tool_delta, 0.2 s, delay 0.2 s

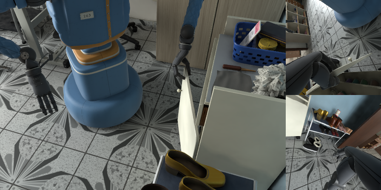R -440 866 772, 0 100 0, 45 0 -89, 96, tips 17 -13 122, 29 106 123, 6 107 125, -18 107 121. L 200 939 1006, 46 77 -44, 88 -35 31, 20, tips 17 -28 124, 25 -64 125, 6 -65 125, -14 -65 121. Camera 1477, -2 73 68, 100 3 0

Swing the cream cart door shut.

R500500500 L497525513501498505485t500496499i500500500m500502500r500500500
